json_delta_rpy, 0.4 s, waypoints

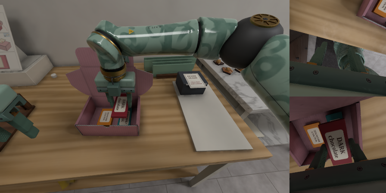R 520 27 912, 0 0 -100, -16 -99 0, 52. L 397 249 978, 1 1 -100, 0 -100 -1, 50. Base. Head -8 44. Camera 228 -19 1219, 71 -10 -69, -14 -99 0

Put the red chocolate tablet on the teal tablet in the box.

{"right": {"position": {"x": 2.9, "y": -0.7, "z": -27.7}, "rotation": {"roll": 0.1, "pitch": -0.3, "yaw": -0.2}, "grip": 0.42}, "left": {"position": {"x": 0.1, "y": 0.4, "z": 0.3}}, "base": {"forward": 0.0, "left": -0.1, "turn_left": 0.0}}
